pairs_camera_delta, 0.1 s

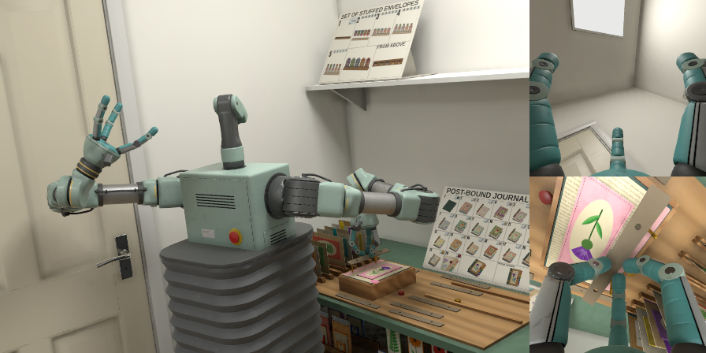R 337 251 2047, 11 98 17, -59 -7 80, 15, tips 0 -18 145, 13 8 143, -10 8 143. L -349 -158 1563, 55 -83 1, 83 55 2, 142, tips 0 82 147, 71 -41 147, -71 -41 147. Base. Camera 756, -11 -98 -17

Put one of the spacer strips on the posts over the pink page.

R: position x=-9 y=-2 z=+12 rotation rx=-1.6 ry=+0.5 rz=-1.8 grip=-14 thumb thumb_x=+0 thumb_y=+4 thumb_z=-2 index index_x=-1 index_y=-2 index_z=+0 middle middle_x=+1 middle_y=-3 middle_z=-1 | L: position x=+0 y=+0 z=+0 rotation rx=+0.0 ry=+0.0 rz=-0.1 | base forward=+0 left=+0 turn_left=+0.0
